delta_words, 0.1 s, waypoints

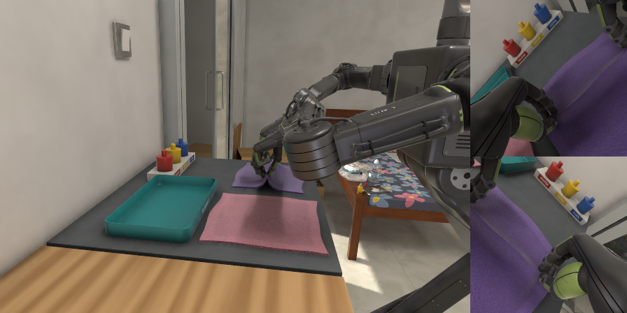R 130 304 1067, -1 100 1, -100 -1 -4, 0, tips 18 41 122, 24 55 125, 7 54 124, -10 43 56, -22 42 51. L 100 303 885, 0 100 0, 93 1 -37, 0, tips 16 -42 123, 23 -57 125, 6 -55 124, -10 -43 56, -22 -42 51. Base. Camera 346, 1 28 96, 100 -2 0

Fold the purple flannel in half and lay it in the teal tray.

R left 14 up 102 near 33 tipaway 0t500515493i497488495m499491496r500500500l501500500 L left 13 up 102 near 28 tipaway 0t501483493i498510496m500508497r500500500l500500500 B500500500
